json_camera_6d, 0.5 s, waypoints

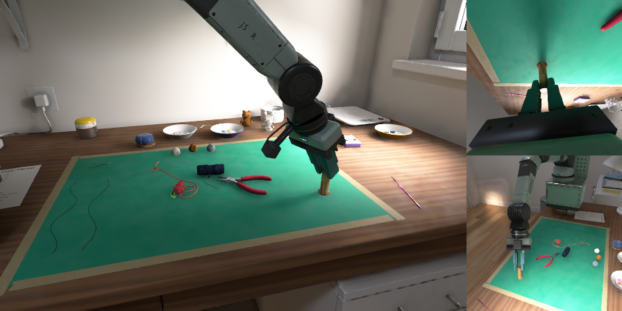R 192 26 613, 43 67 60, -56 -33 76, 17. Camera 327, -1 -92 -40
{"arm": {"position": [0.192, 0.026, 0.613], "rotation": [-0.710, 0.665, -0.232, -0.557, -0.328, 0.763], "gripper": 0.017}}

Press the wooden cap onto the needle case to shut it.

{"arm": {"position": [0.191, 0.027, 0.612], "rotation": [-0.711, 0.662, -0.236, -0.557, -0.326, 0.764], "gripper": 0.000}}
